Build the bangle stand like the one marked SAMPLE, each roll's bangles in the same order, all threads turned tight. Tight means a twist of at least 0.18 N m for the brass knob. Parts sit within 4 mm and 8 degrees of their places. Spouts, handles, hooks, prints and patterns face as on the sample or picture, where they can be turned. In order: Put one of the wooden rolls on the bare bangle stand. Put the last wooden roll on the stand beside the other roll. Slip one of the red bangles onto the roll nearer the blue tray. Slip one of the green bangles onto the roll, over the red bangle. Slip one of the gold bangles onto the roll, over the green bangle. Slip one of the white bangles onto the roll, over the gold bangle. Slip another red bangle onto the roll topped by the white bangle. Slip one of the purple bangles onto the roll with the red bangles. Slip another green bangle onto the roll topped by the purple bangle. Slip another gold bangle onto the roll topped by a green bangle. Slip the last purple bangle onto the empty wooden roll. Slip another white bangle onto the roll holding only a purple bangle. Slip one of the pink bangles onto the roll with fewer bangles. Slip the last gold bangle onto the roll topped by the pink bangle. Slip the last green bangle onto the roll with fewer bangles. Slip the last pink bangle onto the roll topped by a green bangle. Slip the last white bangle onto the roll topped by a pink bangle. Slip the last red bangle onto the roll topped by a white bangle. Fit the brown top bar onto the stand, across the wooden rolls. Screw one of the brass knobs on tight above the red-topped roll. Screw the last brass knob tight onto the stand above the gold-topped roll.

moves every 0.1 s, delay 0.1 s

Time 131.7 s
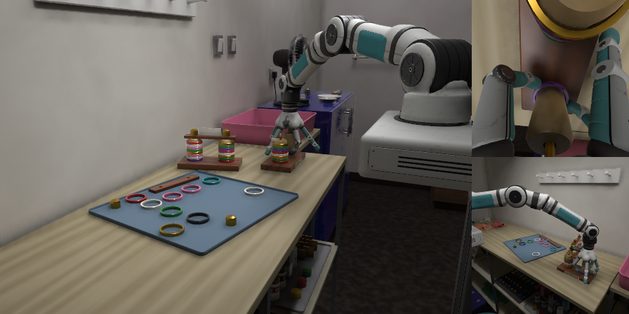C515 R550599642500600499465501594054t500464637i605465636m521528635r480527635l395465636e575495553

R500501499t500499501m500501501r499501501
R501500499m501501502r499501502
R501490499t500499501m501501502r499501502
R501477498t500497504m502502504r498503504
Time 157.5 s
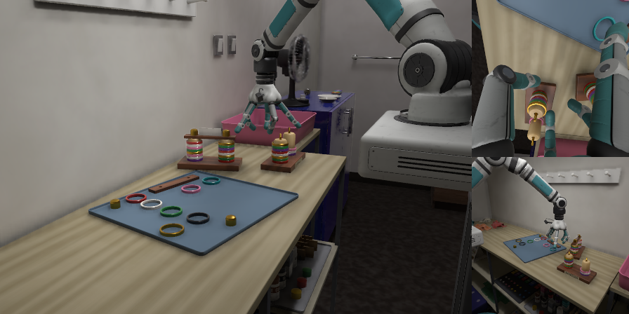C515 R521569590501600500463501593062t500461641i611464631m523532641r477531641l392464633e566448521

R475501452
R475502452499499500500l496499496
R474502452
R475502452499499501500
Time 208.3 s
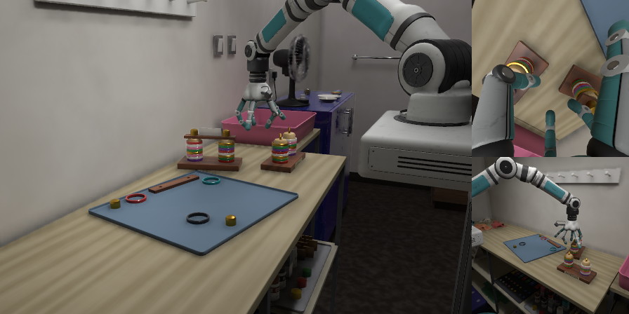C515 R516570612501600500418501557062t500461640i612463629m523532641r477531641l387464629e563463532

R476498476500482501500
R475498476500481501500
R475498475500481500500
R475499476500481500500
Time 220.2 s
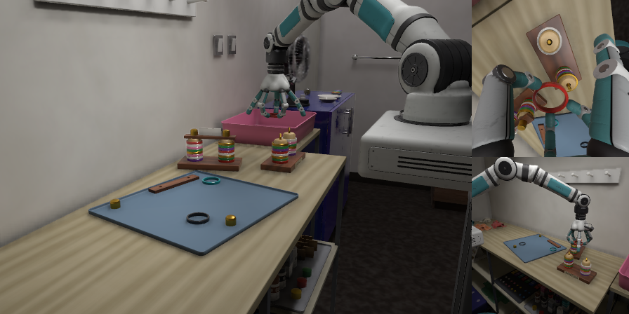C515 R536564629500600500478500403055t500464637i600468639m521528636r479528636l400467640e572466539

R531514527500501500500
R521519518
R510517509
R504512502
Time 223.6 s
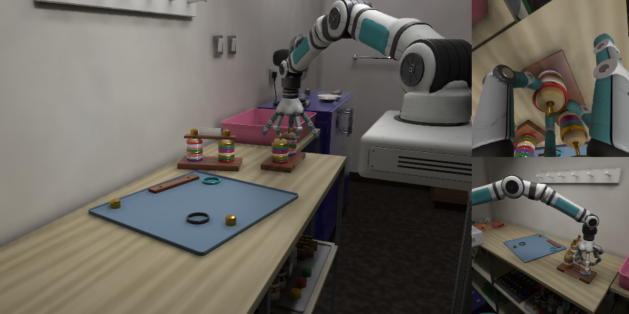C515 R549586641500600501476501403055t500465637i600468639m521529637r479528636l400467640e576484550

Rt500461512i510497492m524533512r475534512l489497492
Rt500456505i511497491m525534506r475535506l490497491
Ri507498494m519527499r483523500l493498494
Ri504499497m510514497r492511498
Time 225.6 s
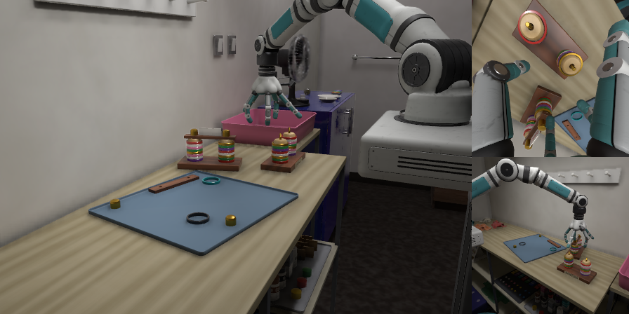C515 R524565622500600500439500421103t500436647i613464629m534547647r466546647l387463629e566466537

R471497476500518501500t500508500m493490500r507490500
R471497477500518500500t500508500m493490500r507490500
R471498477499518500500t500509500m493490500r507490500
R471499476499519500500t500510500m493491500r507491500
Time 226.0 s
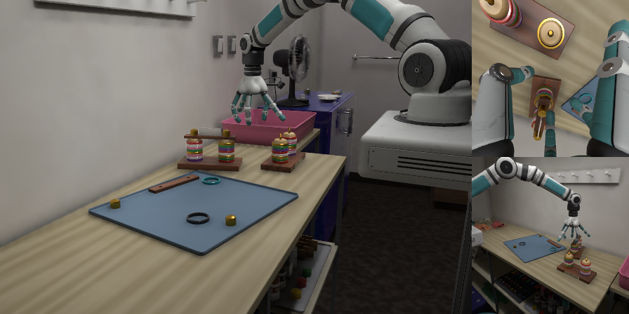C515 R511564613500600501420500441078t500447647i613464629m526535647r474535647l387463629e561463532

R471499476500519500500t500511500m497496500r503496500
R471499476500518500500t500511500m497496500r503496500
R471499477500518501500t500511500
R472500477500518501500t500503499m497496499r503496499l501500500
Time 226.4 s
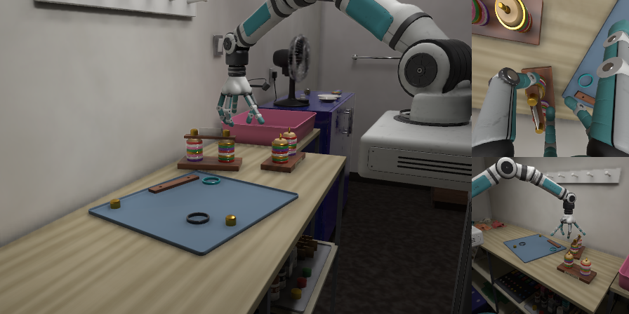C515 R498564603500600500406500465056t500460647i613464629m520528647r480528647l387463629e555462528

R472500477500519500500t500512495i497500502m492489495r508489495l503501503
R471501476500519500500t500502500i500499500m501500500r500501500l500500499
R471503477500518500500t500504499i499500500m499498499r501498499l501500501
R472504477500518501500t500497502i502500498m504505502r496505502l500500499
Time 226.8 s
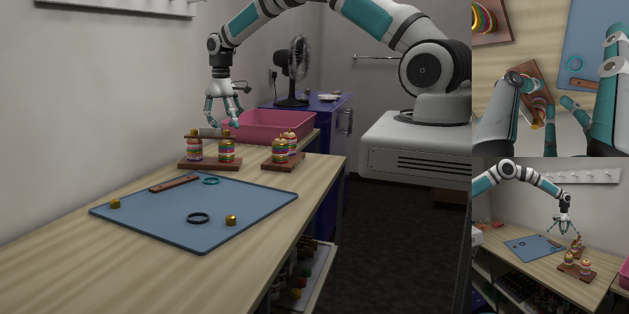C515 R485565593500600500400500493037t500471644i611464631m515521644r485521644l388464630e550463523

R472505477500518501500l497499497
R472507478500519500500
R473510478500519500500l498499498
R473512478500518500500t500500501l496499497
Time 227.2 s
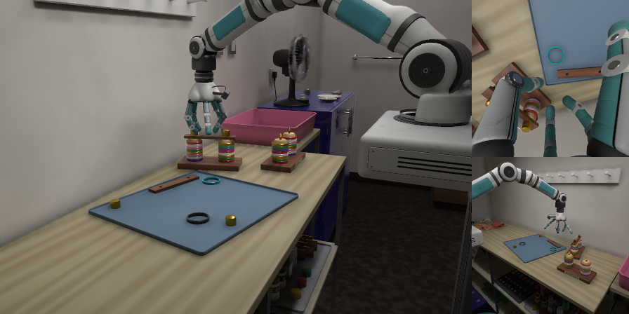C515 R472567583500600500402500521047t500468646i612464629m518525646r482525646l390464632e543467520

R475515479500518501500
R476518481500518501500l498499498
R477524482500519501500
R478530483500518500500
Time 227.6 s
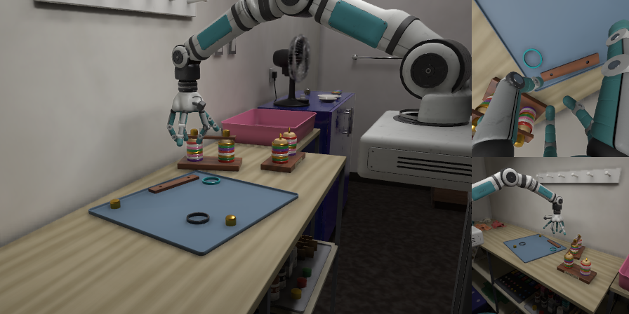C515 R461574575500600500411500547047t500468647i613464629m519525646r482525646l387463629e536473517

R482538485500514500500
R487542489500510501500
R493537493500506501500
R498528497
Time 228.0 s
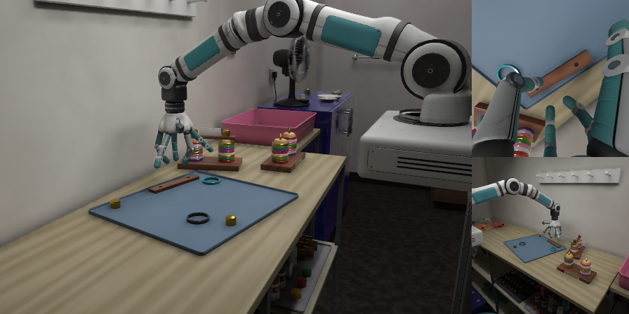C515 R452590568501600500424500565047t500468647i613464629m519525646r482525646l387463629e530486516

R500518499
R501511500
R501504500
hold
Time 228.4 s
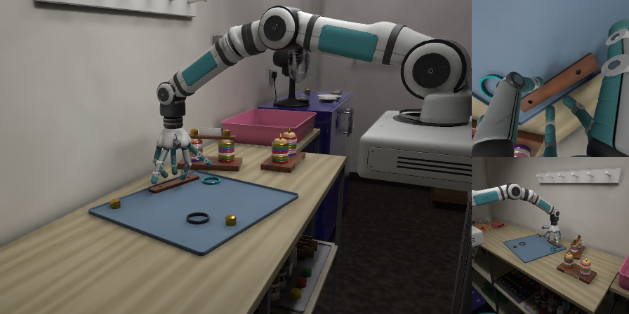C515 R451600567501600500425500566047t500468647i613464629m519525646r482525646l387463629e528492517

hold
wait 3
R502499501
hold
R502499501
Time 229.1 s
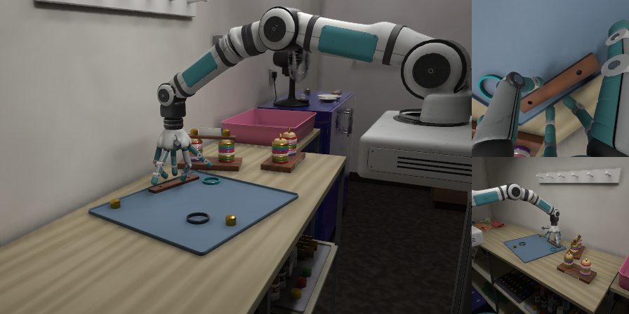C515 R451600568500600500425500566047t500468647i613464629m519525646r482525646l387463629e528492517

hold
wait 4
R501503499
R501507499
R501507499
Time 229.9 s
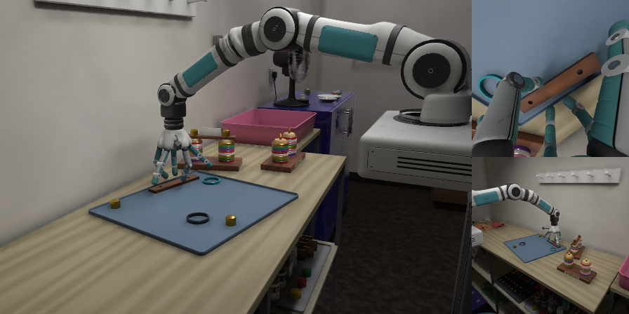C515 R451601568500600500425500566047t500468647i613464629m519525646r482525646l387463629e528492517

R502505500
R503502499
R504500497
R505499496
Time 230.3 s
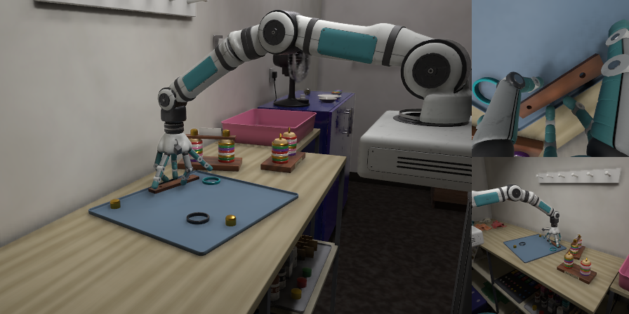C515 R452603568500600500425500566047t500468647i613464629m519525646r482525646l387463629e528494517

R506499496
R506499496
R505499496
hold
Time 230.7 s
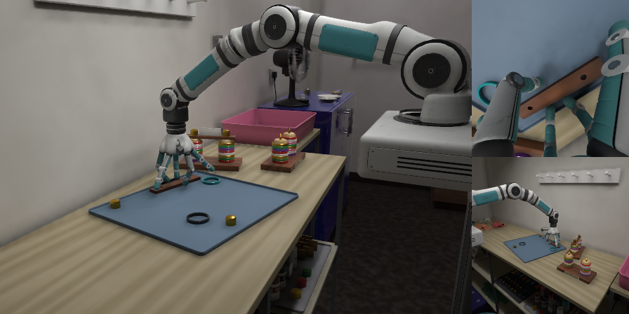C515 R454603566500600500425500566047t500468647i613464629m519526646r481525646l387463629e528490517

hold
R498499503
R496498505
hold
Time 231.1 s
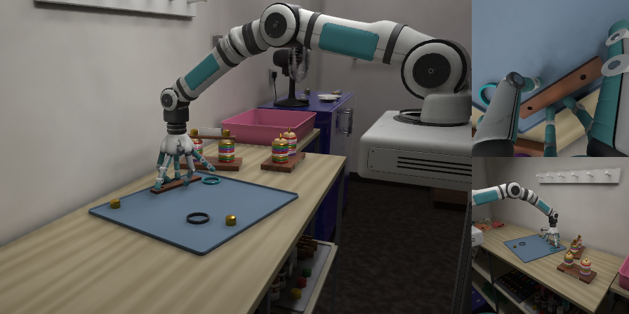C515 R453603566500600500425500566048t500468647i613464629m519526646r481526646l387463629e528491517

R500498501
hold
hold
R501501500
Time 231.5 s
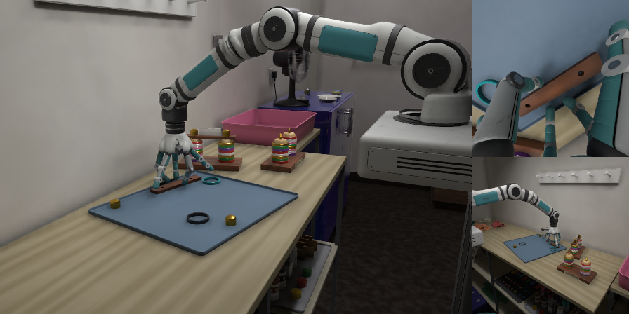C515 R453603567500600500425500566048t500468647i613464629m519526646r481526646l387463629e528492517

R501503500
R501504500
R502504500
R502503500
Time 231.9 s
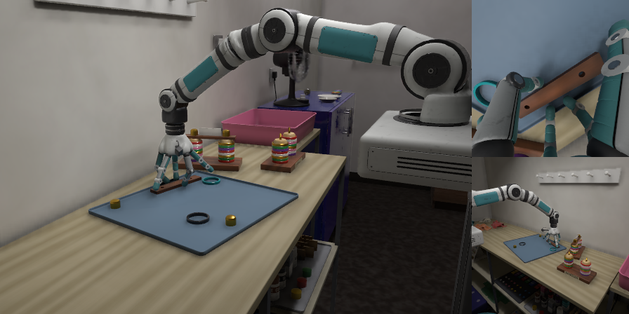C515 R452604567500600500425500566048t500468647i613464629m519526646r481526646l387463629e528493517

hold
hold
Rt500504500m498498500r502498500
R501502500t500507500m496495500r504495500
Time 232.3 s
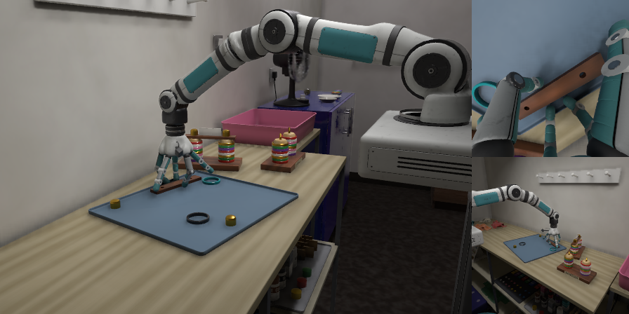C515 R453605567500600500425500566047t500468647i613464629m519526646r481525646l387463629e527493517

Rt500511500m494492500r505492500
Rt500513499m494491500r506491500
R501499501t500506498i499500501m498498499r502498499
R500495501t500509495i497501503m498497497r503497497l503501502
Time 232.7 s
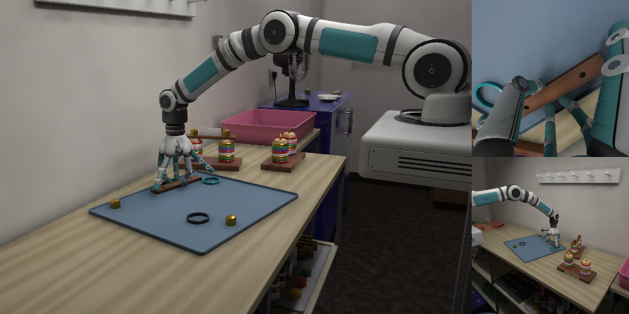C515 R453604566501600500425501566032t500474649i613464629m514519647r486519647l387463629e527494517

R501484501t500512493i494502505m496493495r504493495l506502506
R503472501t500510495i494502505l506502505
R507459504t500510495i494502505m495491496r504491496l506502505
R513452508i494502505l506502505
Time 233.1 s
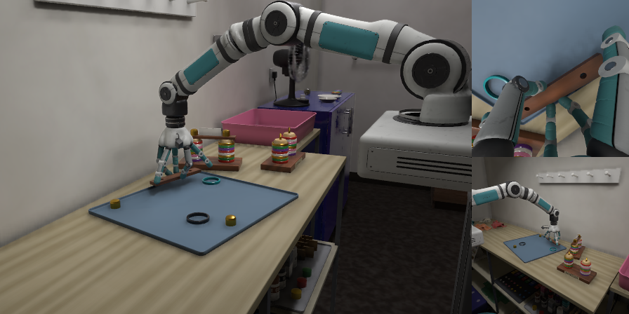C515 R453597567500600500425500566031t500476646i607465634m513520646r487520646l393465634e529489517

R521452515500498500500i494502504l506502505
R528458520500496500500i494502504l506502504
R533464525499495500500i493502504m497493497
R537470527499495500500i493502504r503492497l503501502
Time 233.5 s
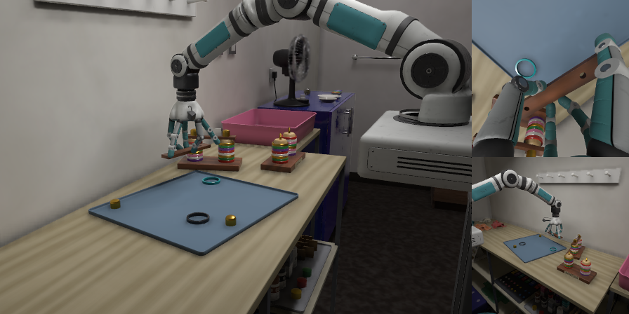C515 R463577574500600501423499563030t500476647i600468639m513519646r487519645l400467640e536474517

R540476529500495500500i493502504l505502503
R542480530500495499500i494502503m497492496
R543483532500495499500i495502503l503501502
R543486532500495500500r503492496l502501501
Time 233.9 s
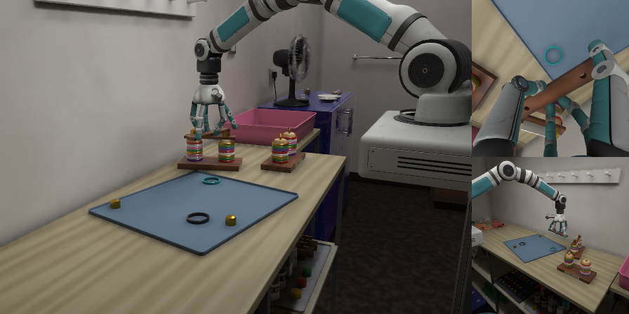C515 R480568587500600500418500557030t500476647i592470644m513519646r487519646l405469643e546465521

R543489532500495500500
R543491532500496499500
R544492532500496499500i499500500l502500501
R544494532501495500500
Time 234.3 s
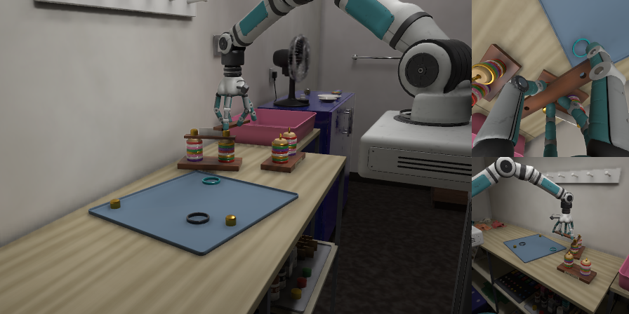C515 R498563601500600500414500551030t500475647i590471645m513519645r487519646l407470644e555461526

R544495532501495500500
R544496532500495500500
R544497532500495500500
R544499532500496500500
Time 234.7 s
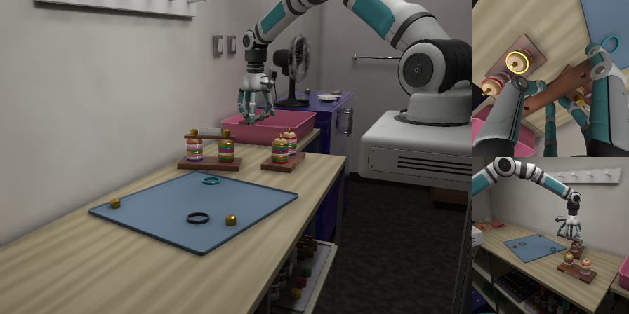C515 R518562615499600500410500544030t500475647i589471645m513519645r487519646l409470644e563461532

R543502531500496499500
R541507530501497499500
R532515523501498500500
R521520514
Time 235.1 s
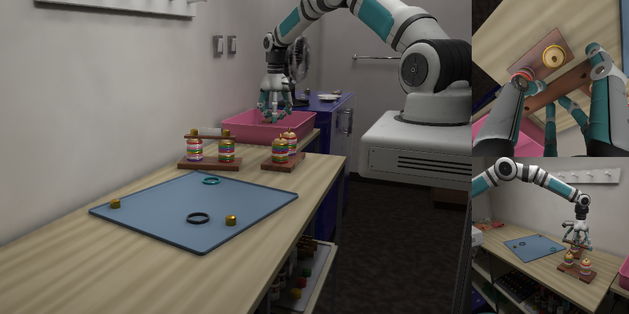C515 R536564629500600500408500540030t500475647i589471645m513519645r487519646l409470645e571465539

R510518506
R503512501
R501505499r502491496l500501500
R500501498
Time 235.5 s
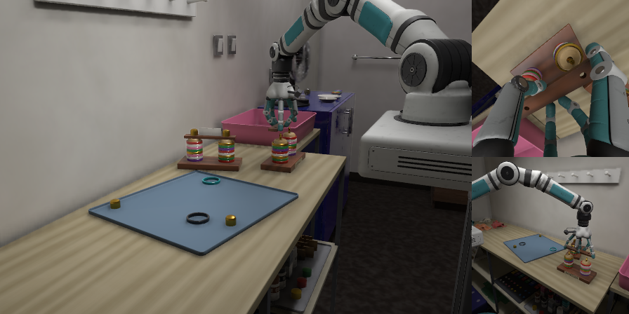C515 R539572631500600500408500539030t500475647i589471645m513519645r487518646l409470645e573470542

hold
Rm498492497l501500500
hold
hold
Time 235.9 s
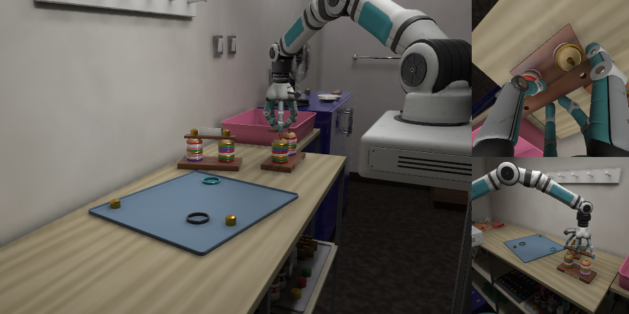C515 R539572631500600500408500539030t500475647i589471645m513518645r487518646l409471645e572470543

R500498498l501500500
hold
R500498498
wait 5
R507499497
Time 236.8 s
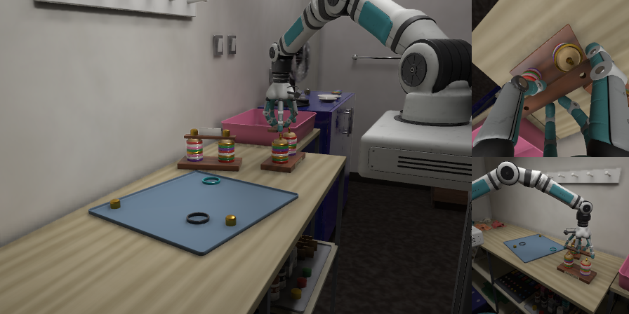C515 R539572631500600500408500539030t500475647i589471645m513518646r487518646l411471645e572470542

R513499495500499500500
R513500495
R508500497
R503501498m499491496
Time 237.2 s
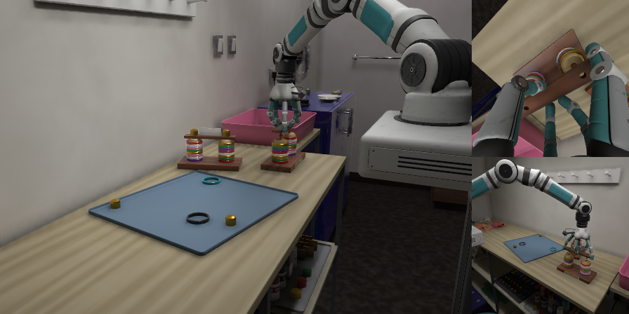C515 R543572630500600500408500539030t500475647i589471645m513518646r487518646l411471645e574468542

R501501499
R500502498
R500503499
R501504499
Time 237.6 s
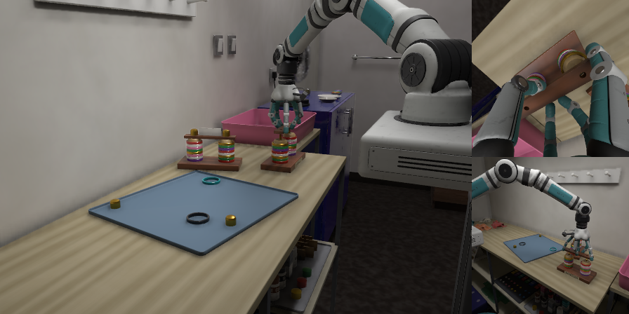C515 R544573630500600500408500539030t500475647i589471645m513518645r487518645l411471645e575468542

R501504499
hold
R500500498
hold
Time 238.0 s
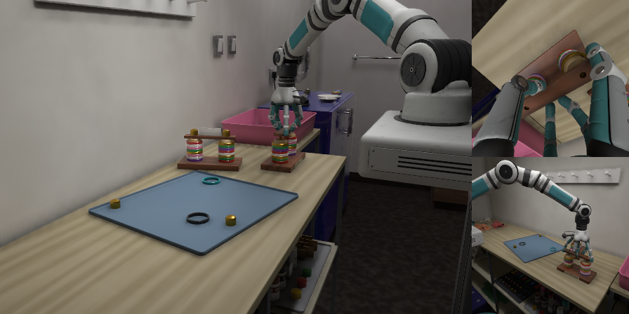C515 R544575630500600500408500539030t500475647i589471645m513518645r487518645l411471645e574469542

hold
R501504499
R501509499
R500509499
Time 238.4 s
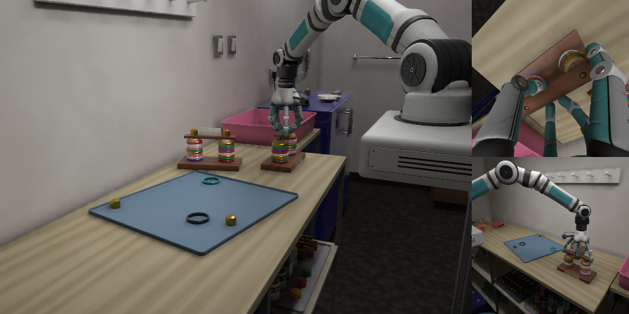C515 R544577630500600500408500539030t500475647i589471645m513518645r487518645l411471645e574469543

R500505498
Rm499493497
R501499499
hold
hold
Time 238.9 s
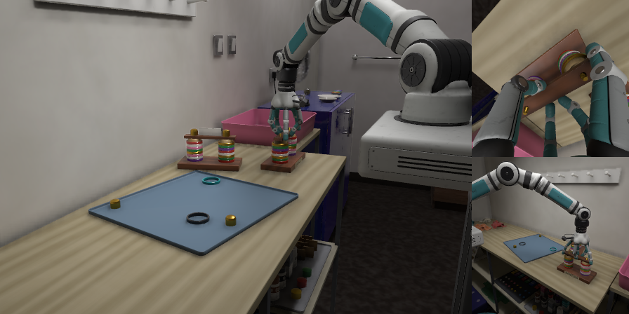C515 R544579630500600500408500539030t500475647i589471645m513518645r487518645l411471645e574471543

Rt500511495r502492497
Rt500501500m504501502r496500501l501500500
Rt500479506i499500501m515517506r483519507l502501501
Rt500452504i497501501m529539506r469542505l503501501
Rt500444499m530543501r470545501l503501501
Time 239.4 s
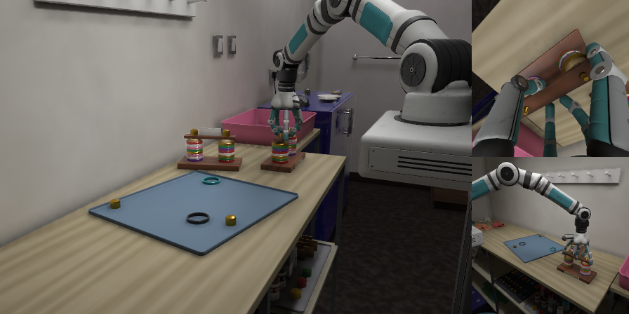C515 R544579630500600500408500539042t500470649i589471645m518522648r482522648l412471645e574471543

Rt500463496i498501501m521532497r477535495l502501501
Rt500481495m515522494r487520494
Rt500491497
Rt500494498r497504498
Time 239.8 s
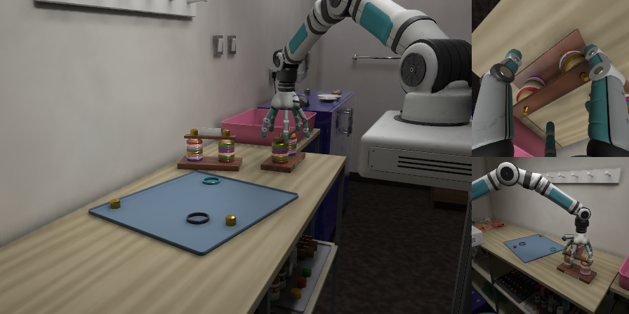C515 R544579630500600500408500539152t500415649i586472646m548566649r450569648l414472646e574471543

Rt500496499
R500497498t500505500i498500500m499499500r500499500l502501500
R500487498t500511500i495502500m497496500r503496500l506502500
R500476497t500512500i492502500m495494500r505493500l508503500
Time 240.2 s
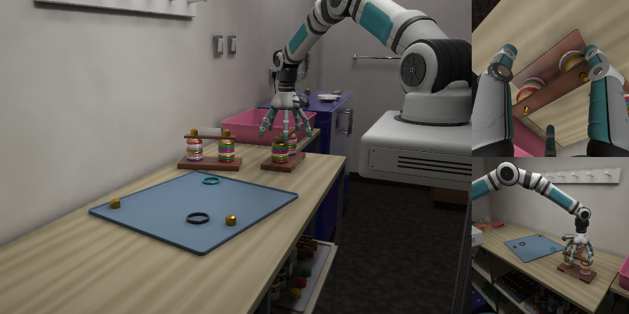C515 R544579630500600500408500539158t500410647i585472647m553572647r448572647l415472646e574471543

R497469488500499500500t500509500i491503500m494493500r506492500l509503500
R493469477t500507500i490503500m494492500r506492500l509503500
R489476468500498500500t500505500i490503500m494492500r506492500l510503500
R487486461500496500500t500504500i490503500m494492500r506491500l510503500
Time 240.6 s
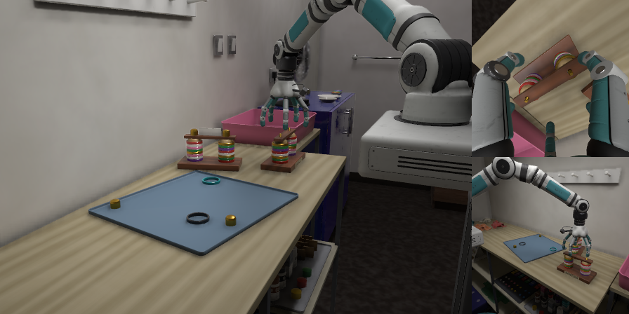C515 R542568625500600500407500538138t500425647i574476647m546563647r455563647l426476647e574462538

R486494458500494500500t500505500i490503500m494492500r506491500l511503500
R486497457500492500500t500506500i490504500m494492500r506491500l511503500
R486498457499491500500t500507500i489504500m494492500r507491500l511504500
R486499458499490500500t500507500i489504500m494491500r507491500l511504500
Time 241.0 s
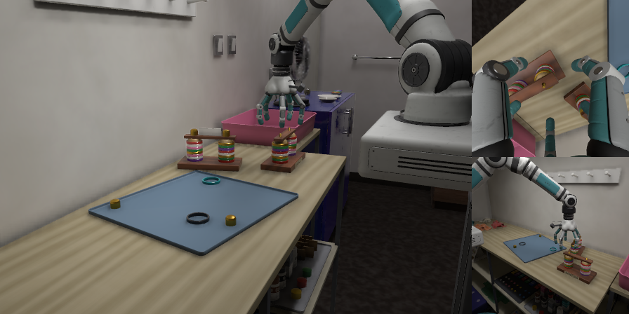C515 R536564608500600501404500530116t500431647i562480647m538553647r462552647l439480647e573451527

R486500458499490500500t500508500i489503500m494491500r507491500l511504500
R486500457500490500500t500508500i489503500m494491500r507491500l511503500
R486500457500490500500t500508500i489503500m493491500r507491500l511503500
R486500458499490500500t500508500i489504500m493491500r507491500l511503500
